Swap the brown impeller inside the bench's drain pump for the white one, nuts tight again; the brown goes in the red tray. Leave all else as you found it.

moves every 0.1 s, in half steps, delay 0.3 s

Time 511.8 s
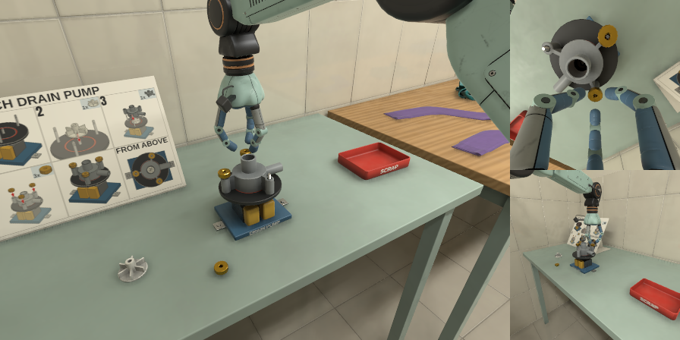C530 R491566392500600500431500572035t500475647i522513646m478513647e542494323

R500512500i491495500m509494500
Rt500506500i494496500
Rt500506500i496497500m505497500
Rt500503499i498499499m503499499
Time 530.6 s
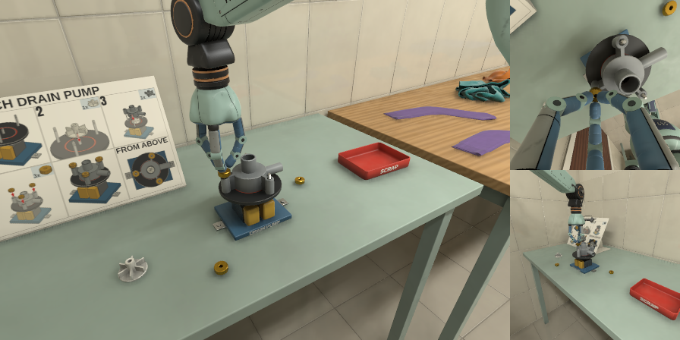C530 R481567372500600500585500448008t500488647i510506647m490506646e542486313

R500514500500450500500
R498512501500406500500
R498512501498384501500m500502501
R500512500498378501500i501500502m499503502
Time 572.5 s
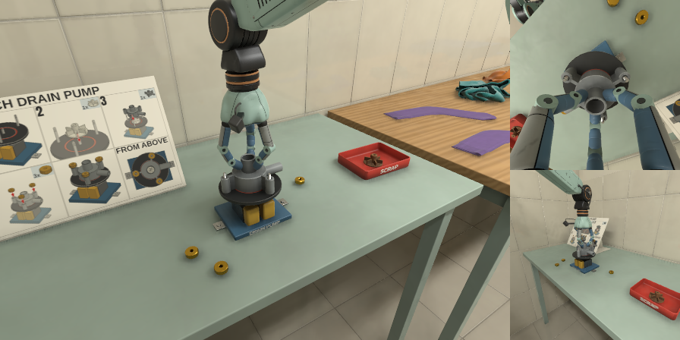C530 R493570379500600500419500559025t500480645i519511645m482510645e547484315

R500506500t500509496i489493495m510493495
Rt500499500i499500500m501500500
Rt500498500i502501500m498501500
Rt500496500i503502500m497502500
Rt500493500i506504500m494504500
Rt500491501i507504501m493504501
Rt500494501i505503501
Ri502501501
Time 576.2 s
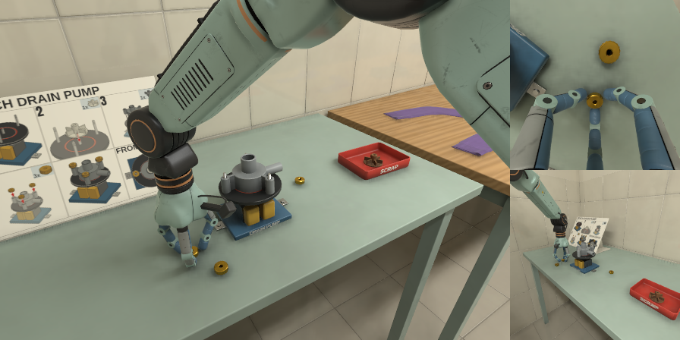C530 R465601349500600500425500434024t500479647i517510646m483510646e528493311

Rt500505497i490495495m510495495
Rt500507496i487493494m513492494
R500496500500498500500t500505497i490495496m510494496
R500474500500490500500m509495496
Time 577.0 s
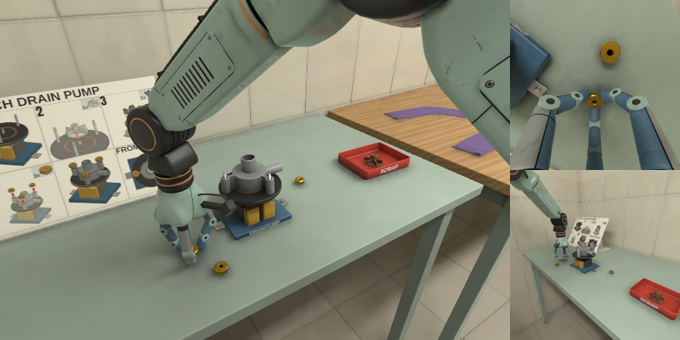C530 R465597349500600500428500431020t500481646i515509646m484508646e530491309

R519388530500434500500t500508497i489494494m512494494
R534400550500434500500i487493493m513494493
R545422568498434499500t500509496
R550452577498432499500
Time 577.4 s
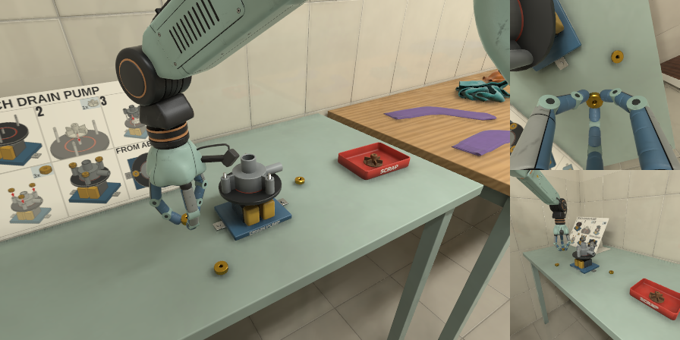C530 R467575351500600500464500407019t500482646i515509647m485508646e537484306

R549482573500432500500i487494494m512494494
R537504554500434500500
R522512533500438500500
R508510514502462499500
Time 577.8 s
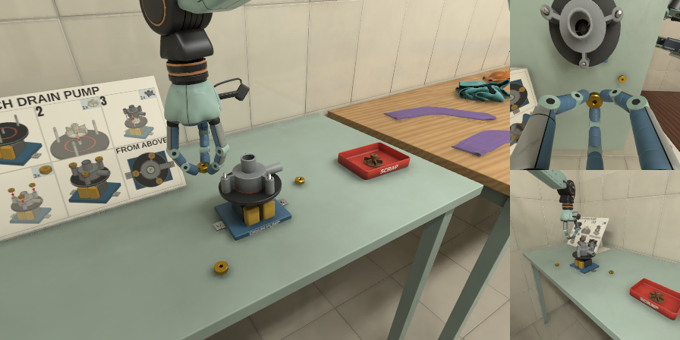C530 R476561366499600499513500401019t500482646i515508646m485508646e542484310

R503504503502486499500
hold
hold
hold
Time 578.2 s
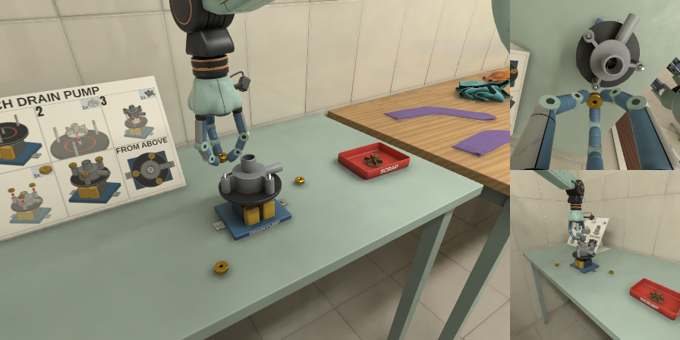C530 R481563372500600500547500412019t500482646i515508646m485508646e542485312

R500510500
R500520500
R500526500
R501524498
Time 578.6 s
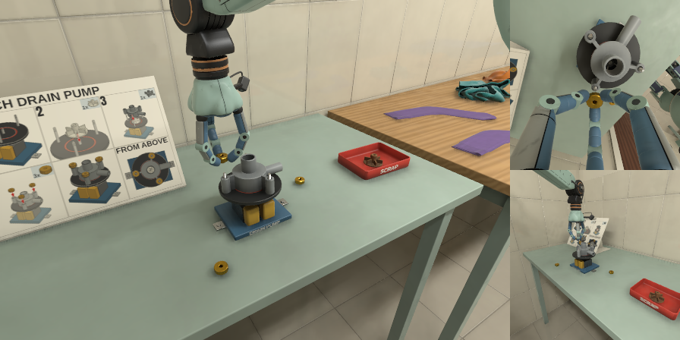C530 R481563372500600500548500412019t500482646i515508646m485508646e542485312

R501518498
R500512500
R500510500
R500508500
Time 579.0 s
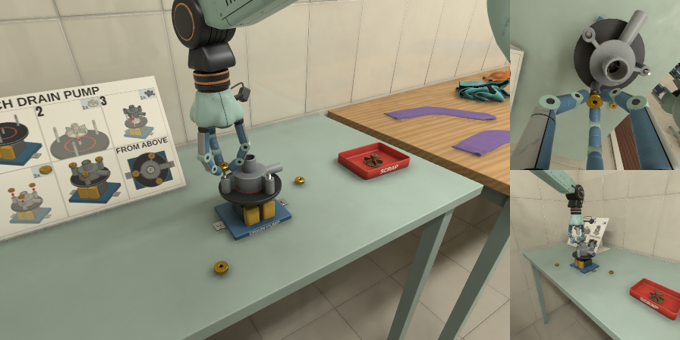C530 R481568372500600500548500412019t500482646i515508646m485508646e542486313

R500508500
R500508500500506500500t500508497i486494493
R500506500500538500500
R498504501500574500500
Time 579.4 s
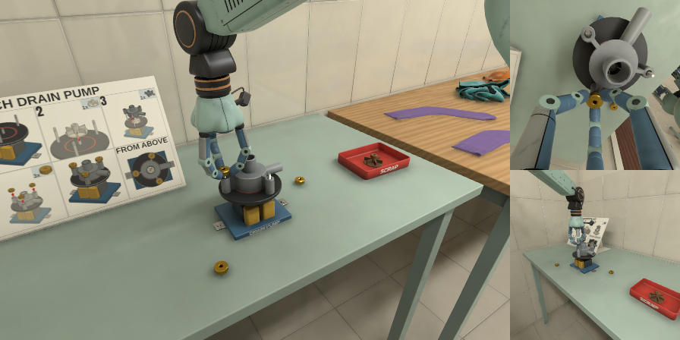C530 R481570372500600500547500412019t500482646i515508646m485508646e541486313

R498504501500590500500
R498502501500592500500
R498502501500592500500
R498504501502586499500
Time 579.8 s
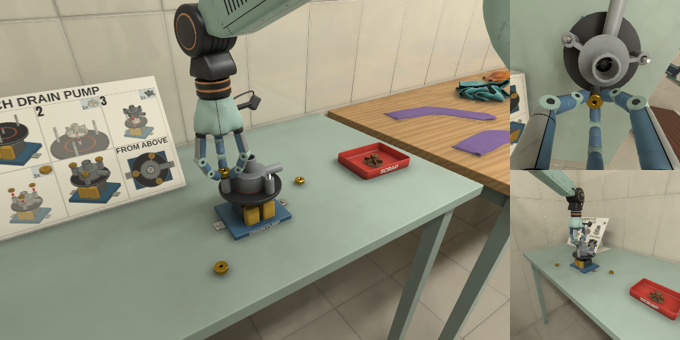C530 R481571372500600500504500400019t500482646i515508646m485509646e541486313

R498502501500554500500
R498502501500520500500
hold
Rt500508496i486496493m511493494
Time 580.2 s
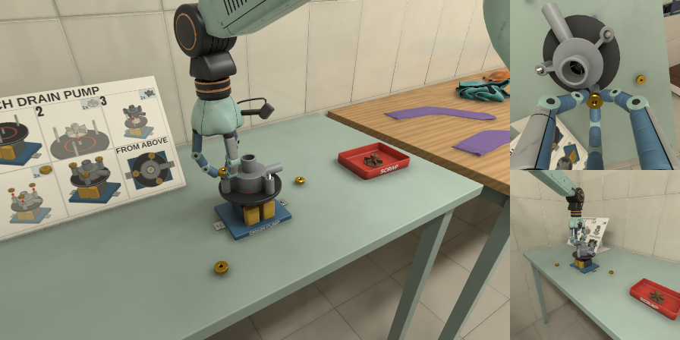C530 R481571372500600500449500414019t500482646i515508646m485509646e541486313

Rt500506497i489497495m508494496
Rt500502499i496499499m503498499
Rt500499500i501500500m499501500
Rt500497500i503501500m497502500
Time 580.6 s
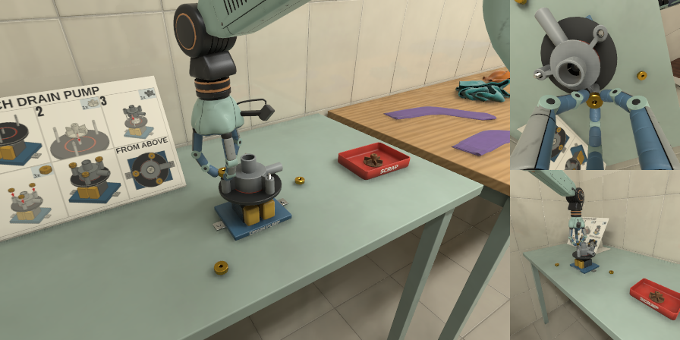C530 R481571372500600500447500415019t500482646i515509646m485508646e541486313

Rt500496500i503502500m497502500
R500502500
Rt500499500
Ri501501500m499501500
R500498500i501501500m499501500
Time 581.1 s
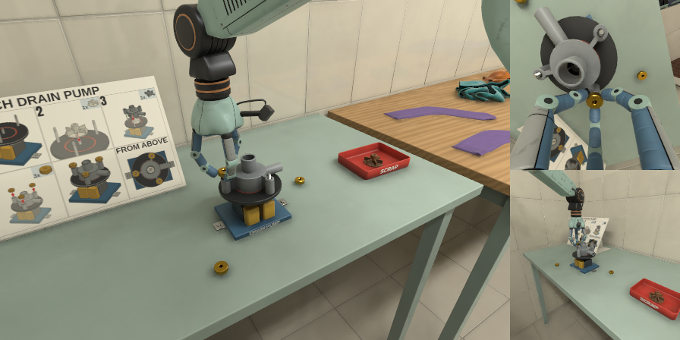C530 R481571372500600500447500415026t500478646i518510647m482510646e541486313

R500490500m499501500
R500480500
R500476500
R500478500500494500500m499500500
R499488502500468500500
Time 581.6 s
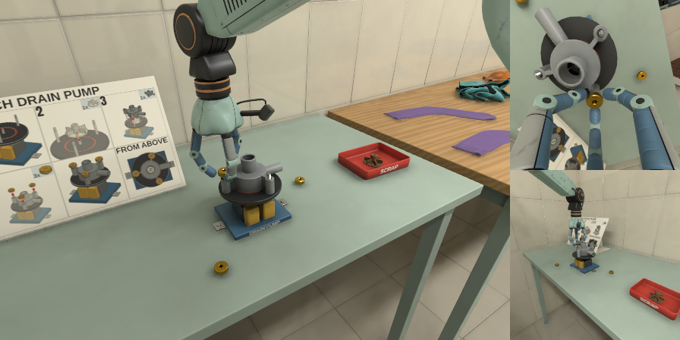C530 R481570372500600500448500415029t500477646i520511647m481511646e541486313

R499496502500440500500t500505500i495497500m505497500
R500500500498428499500t500503500i498499499m501499499
R502500499498424499500t500504499i494497498m506497498
R500500500500424500500t500504500i495498500m504498500
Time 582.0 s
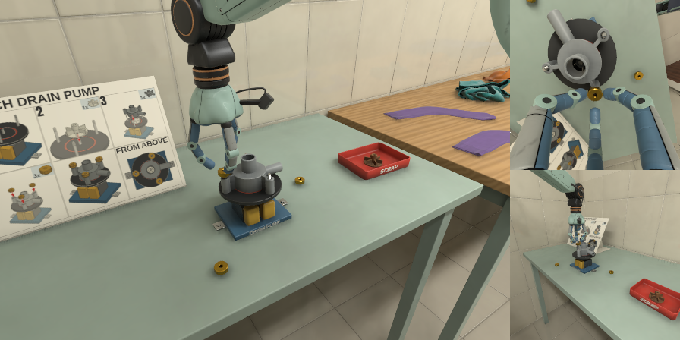C530 R481566372500600500463500407029t500478646i520511647m480511646e542486313

R500500500501424502500i497498501m502499501
R500500500500424500500t500503501i498499501m502499501
R500500500500430500500t500504500i497498500m503498500
R500500500500456500500i497498500m504498500
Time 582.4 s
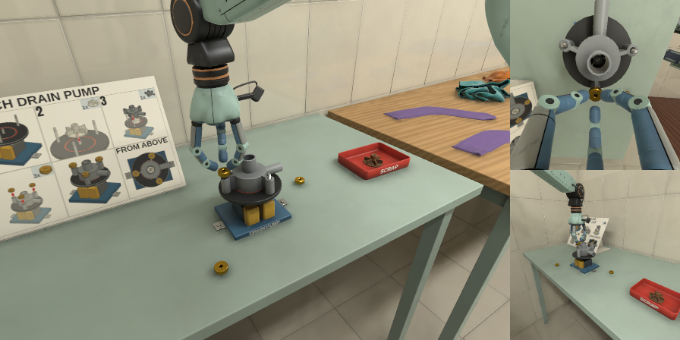C530 R481566372500600500512500401019t500482646i515509646m485509645e541486313

R500500500500486500500t500502499i496498498m503498499
Rt500505498i492495496m507496497
Rt500501500i498499499m501499499
R500502500500500500500t500503499i496498498m504498498
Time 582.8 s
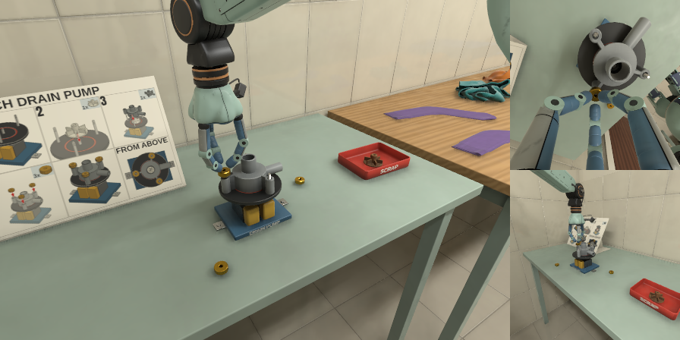C530 R481566372500600500556500417011t500487646i512507647m488507646e542486313

R502512499t500505498i494497497m506496497
R501522498500508500500t500499500i501501501m499500501
R500516500500550500500t500501499i498499499m502499499
R501510498500594500500t500496503i504502503m497502503
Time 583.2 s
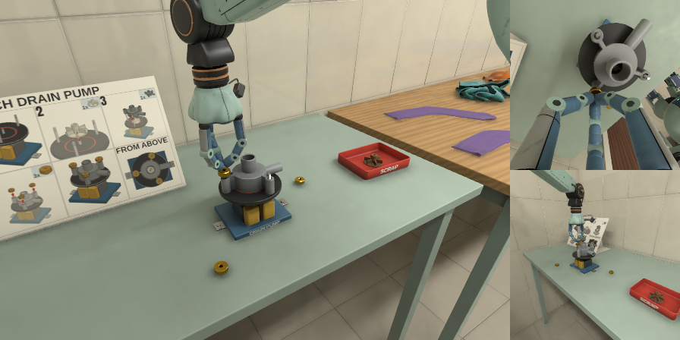C530 R481566372500600500557500418002t500490645i507504644m492505644e542486313

R500510500500614500500t500498502i501501501m499501501
R500510500499618498500t500501500i497498499m503499499
R500510500499620498500t500504498i493496496m507496496
R501510498500620500500t500503499i495497497m505497497
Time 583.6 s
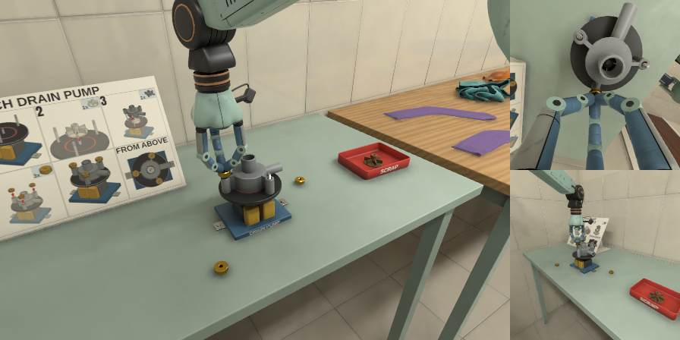C530 R481568372499600501513501401001t500491644i507504644m493504644e542486313

R501510498500620500500t500502499i495498498m504498498
R499510498498618501500t500501500i497499499
R499510498498620501500m503499499
R499510498499618498500
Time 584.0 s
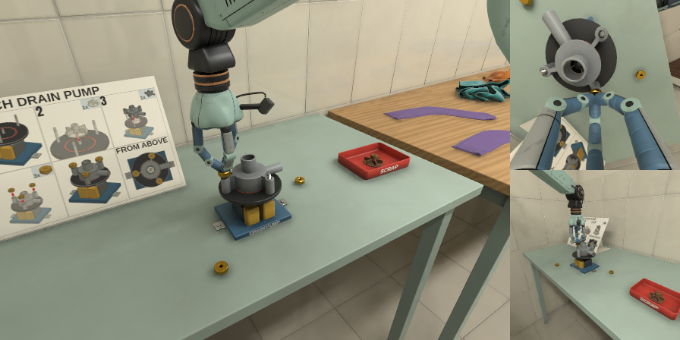C530 R481568372499600501431500428000t500492644i506503644m494503644e542486313

R499510498499620498500
R499510496500622500500
R499510496500620500500i498499499m502499499
R498510499500618500500
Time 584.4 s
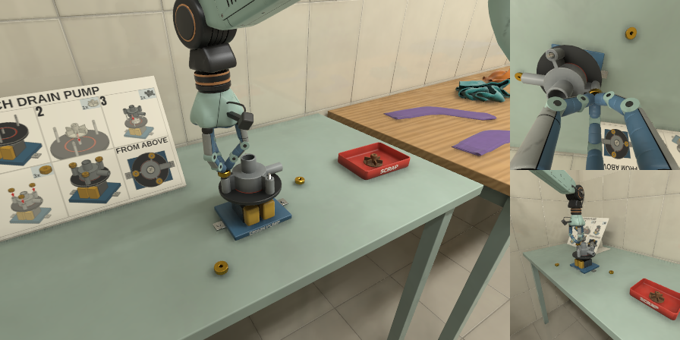C530 R481568372500600501400500509000t500492644i506503644m493503644e541486313

R498510499500620500500t500500501i499499500
R498510499501620502500i499500500m501499500
R498510499501622502500
R496512499500618500500t500499501m501500500
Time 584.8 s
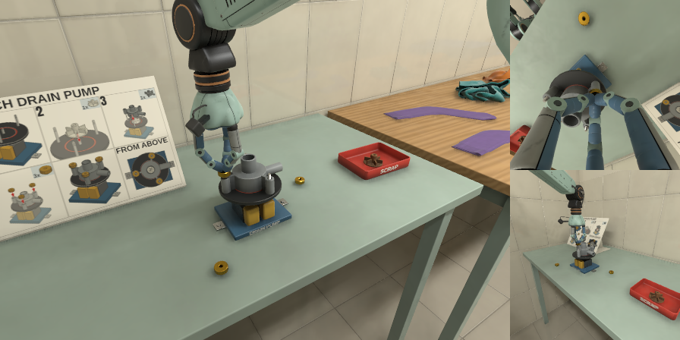C530 R481568372500600500444500583000t500492644i506503644m493504644e541486313

R496512501500620500500t500498501i501500500m500500501
R496512501502622499500i501501501m499500501
R498512501502620499500t500497501i502501501m499501501
R498512501500620500500m498501501
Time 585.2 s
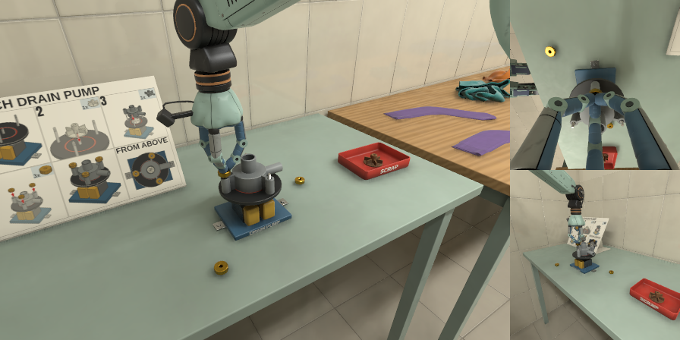C530 R481568372500600500531500595000t500492644i506504645m493504645e542486313

R498512501500620500500t500497502
R498512501500620500500t500499502i500500501m499500501
R498512501500620500500t500501500i498499499m502499499
R498510501499614498500
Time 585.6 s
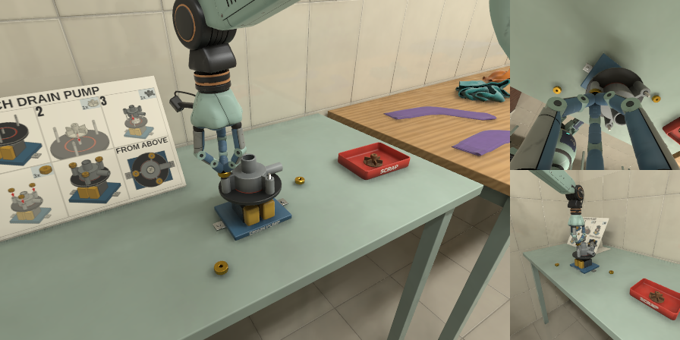C530 R481568372500600500593500536000t500492644i507504644m493504644e542486313

R500502500499570498500t500499501i499499500m501499500
R500492500499516498500t500498501i500500501m500500501
R501492502500456500500
R500496500500406500500t500497501i503502501m497502501
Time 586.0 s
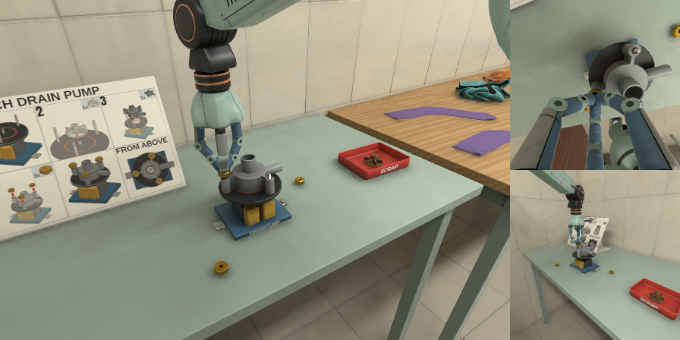C530 R481568372500600500589500455000t500492644i507504644m493504645e542486313

R500498500500386500500i503502501
R498498501500382500500
R500500500498380501500
R500500500498380501500
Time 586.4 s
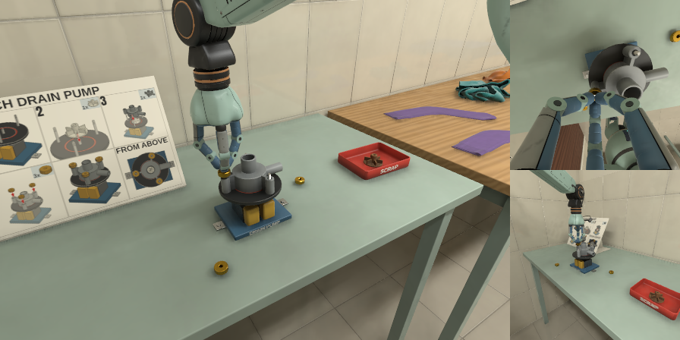C530 R481567372500600500600500496004t500489646i509505646m492505646e542486313

R500500500498380501500
R500500500500380500500
R500500500500380500500
R500500500498380501500
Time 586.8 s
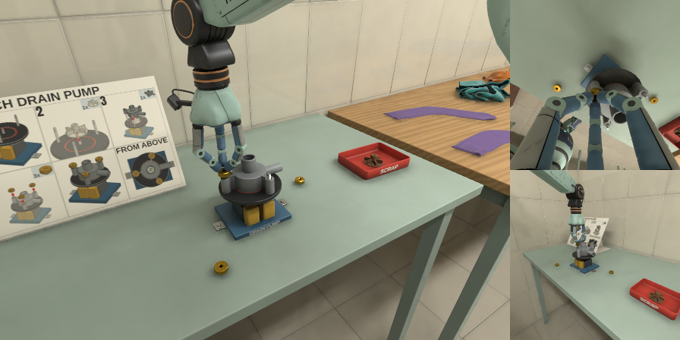C530 R481567372500600500566500575008t500488646i510506646m490506646e542486313

R500500500498382501500
R501500502498382501500
R500500500500382500500
R500502500500380500500
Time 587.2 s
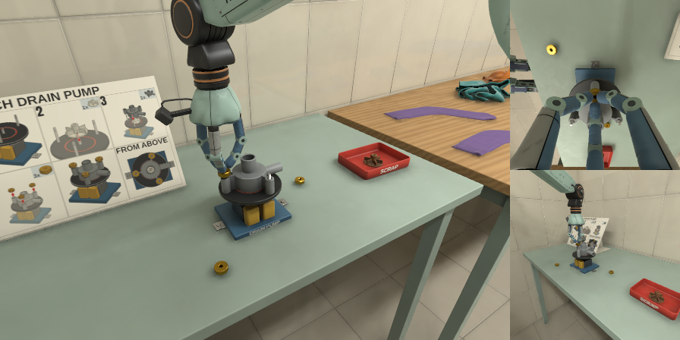C530 R481567372500600500481500598008t500488646i510506646m490506646e542486313

R500500500500380500500
R500500500498384501500
R500500500498384499500
R500500500500382500500
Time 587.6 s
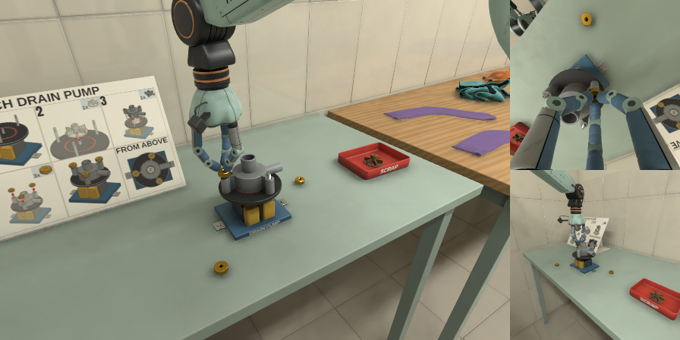C530 R481567372500600500411500546008t500488646i510506646m490506646e542486313

R500500500500382500500
R500500500500382500500
R500500500498380501500
R500500500498380501500
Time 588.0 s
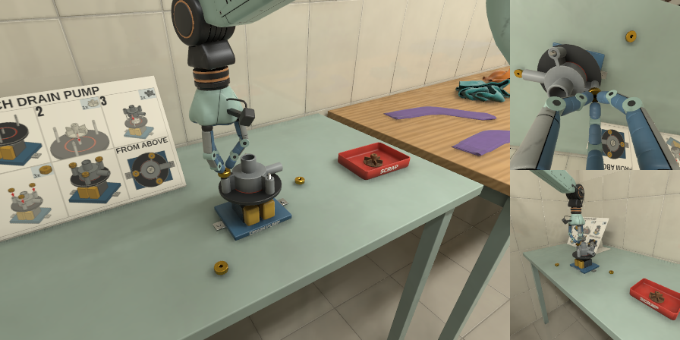C530 R481567372500600500404500470008t500488646i510506646m490506646e542486313

R500500500500382500500
R500500500500380500500
R500500500500382500500
R500500500500390500500
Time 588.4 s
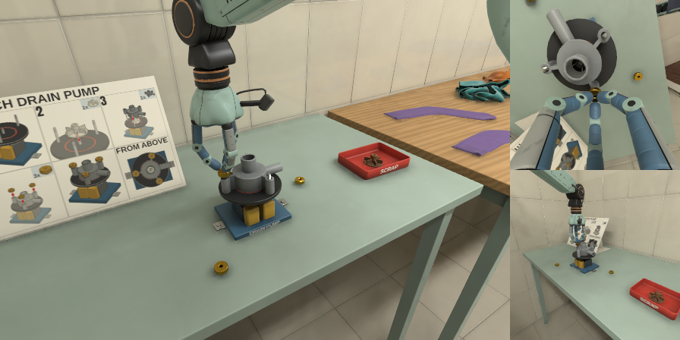C530 R481567372500600500474500403008t500488646i510506646m490506646e542486313

R500500500500432500500
R500500500
hold
R500500500500500500500
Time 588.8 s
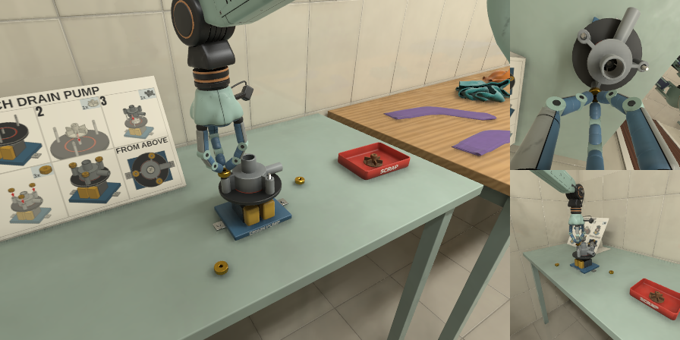C530 R481567372500600500554500416008t500488646i510506646m490506646e542486313

hold
R500502500
R500510500
R500516500500508500500
R500514500500550500500
R500514500500594500500
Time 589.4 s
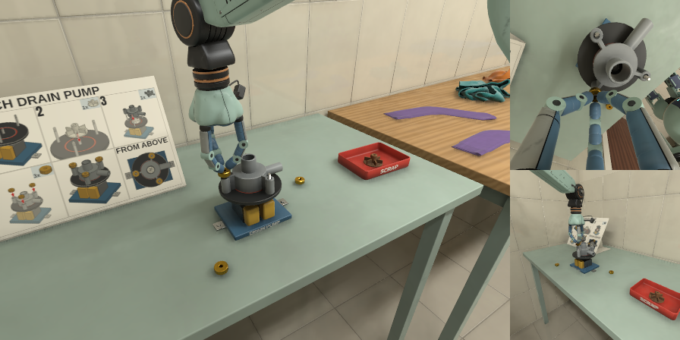C530 R481567372500600500557500418008t500488646i510506646m490506646e542486313

R498512501500616500500m499500501
R498512501500622500500
R499512502500622500500i500502502
R501512502499622498500i500503502m499501502
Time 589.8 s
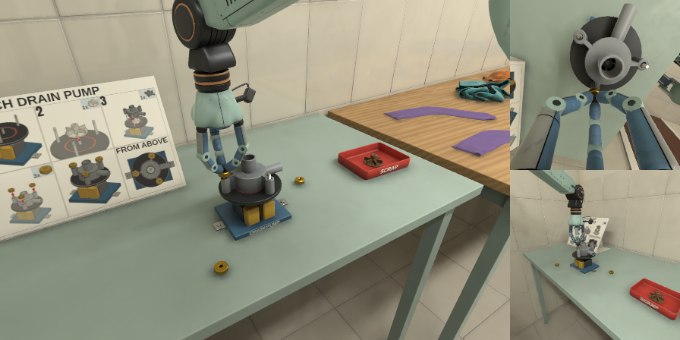C530 R481568372500600500514500401007t500488646i510505646m490506646e542486313

R500512500499620498500
R498514501502620499500
R500514500502622499500
R500514500499622498500i501504502m499501502
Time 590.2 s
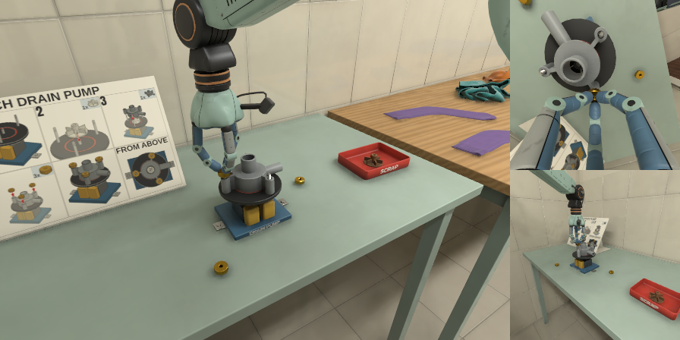C530 R481568372500600500431500427007t500488646i510505646m490506646e542486313

R500514500499620498500
R500514500499618498500
R500514500500620500500
R500514500500620500500i501505501m498501501
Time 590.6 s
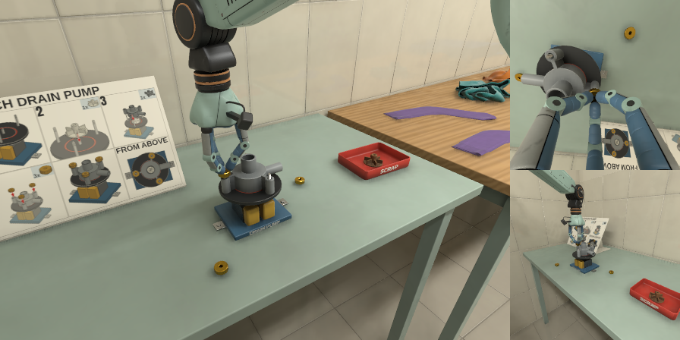C530 R481568372499600501400499499007t500488646i510504646m490506646e542486313

R499514498500620500500
R499514498498622499500
R499514498498620499500i501505502
R498514501500620500500i502505502m498500502
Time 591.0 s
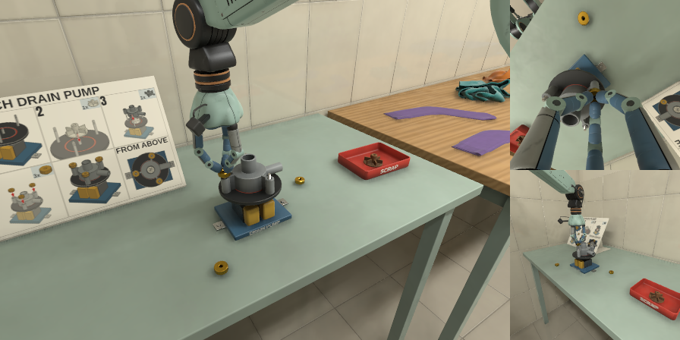C530 R481568372499600501435499576007t500488646i510505646m490506647e542486313

R498514501500620500500
R498514501500620500500
R498514501500620500500
R498514501500618500500
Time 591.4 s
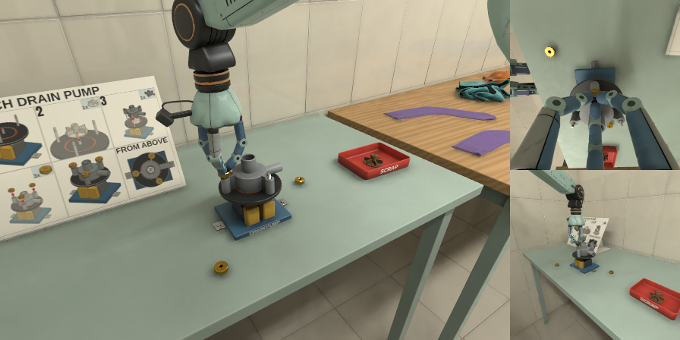C530 R481568372500600501531499595007t500488646i510506646m490506646e541486313

R498514501500620500500
R498514501500620500500i503504502
R498514501500620500500m497499502
R498514501502612499500
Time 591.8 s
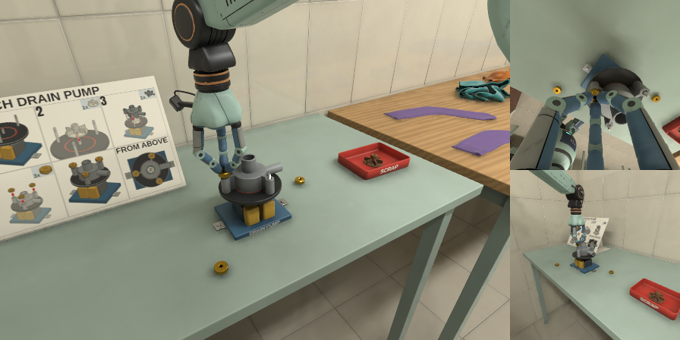C530 R481568372500600500593500536008t500488646i510506646m490507647e541486313

R500504500500570500500
R500496500500518500500m496499502
R498496501500456500500
R498496501500406500500i500498499m498500500
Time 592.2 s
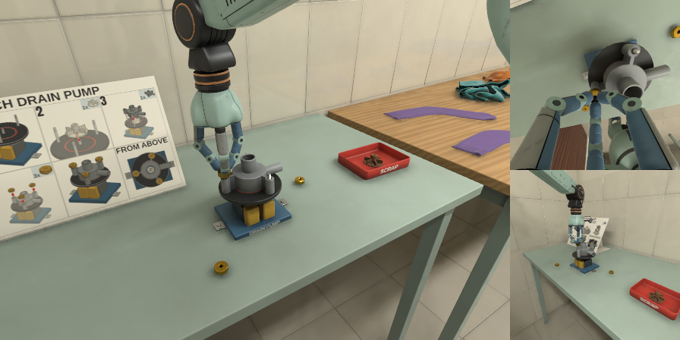C530 R481568372500600500590500455008t500488646i510507647m491506647e542486313

R500498500500386500500i498497499m501500499
R500500500498384501500m502501498
R500500500498380501500i499498499
R500500500500382500500
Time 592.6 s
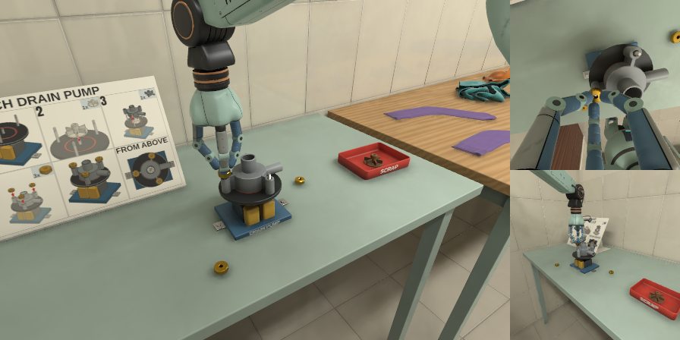C530 R481567372500600500600500497011t500488646i512509648m487505648e542486313

R500500500500382500500
R500500500498382501500
R500500500498382501500
R500500500498380501500
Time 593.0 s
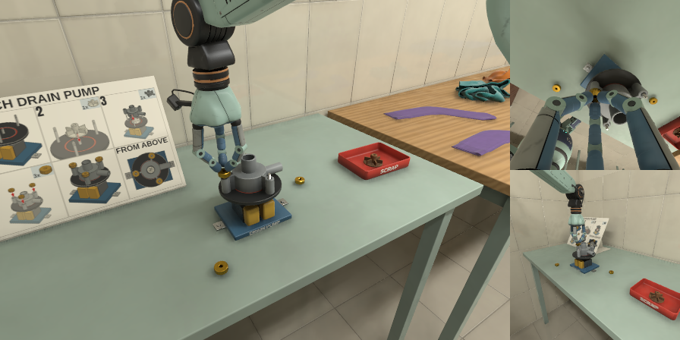C530 R481567372500600500565500576008t500488646i511506647m489506646e542486313

R500500500500382500500
R500500500500380500500
R500500500498382501500
R500500500498384501500
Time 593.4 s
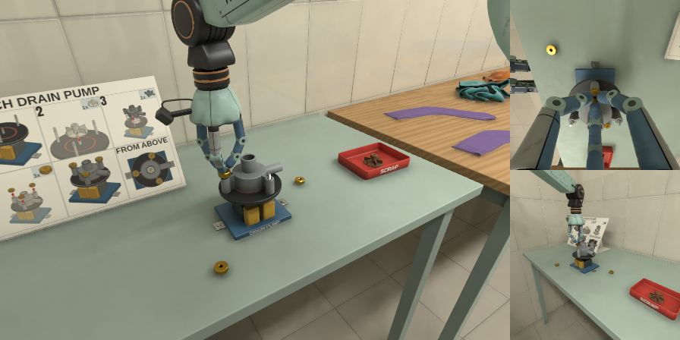C530 R481567372500600500481500598009t500488646i511506646m489506646e542486313

R500502500500380500500
R500500500500382500500
R500500500500382500500
R500500500500382500500
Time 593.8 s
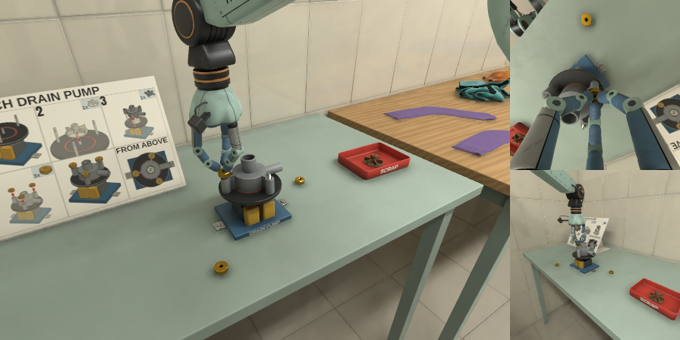C530 R481567372499600500412500547009t500488646i511506646m489506646e542486313

R500500500499382498500
R500500500499382498500
R500500500498382501500
R500500500498380501500
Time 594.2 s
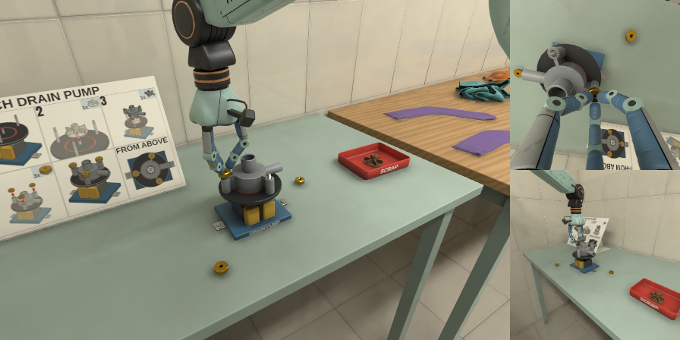C530 R481567372500600500408500460009t500488646i511506646m489506646e542486313

R500500500500382500500
R500500500500382500500
R500500500498382501500
R500500500498392501500
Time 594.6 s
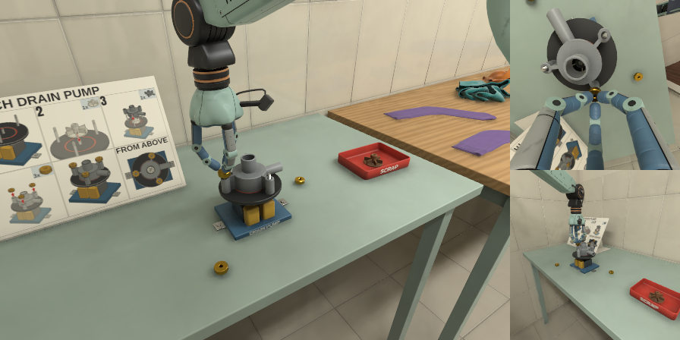C530 R481567372500600500474500403009t500488646i511506646m489506646e542486313

R500500500500430500500
hold
R500500500500496500500
hold
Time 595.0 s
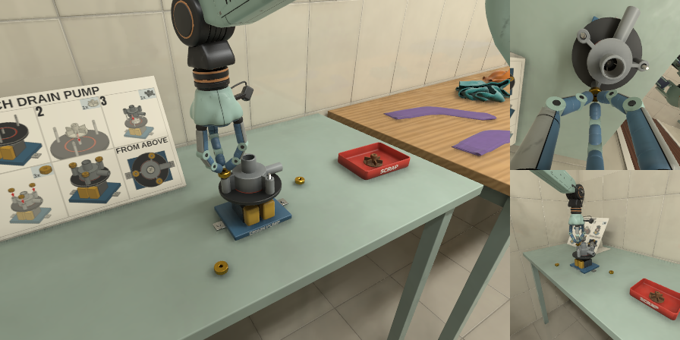C530 R481567372500600500553500415009t500488646i511506646m489506646e542486313

hold
R500510500
R502518499500508500500
R501514502500550500500
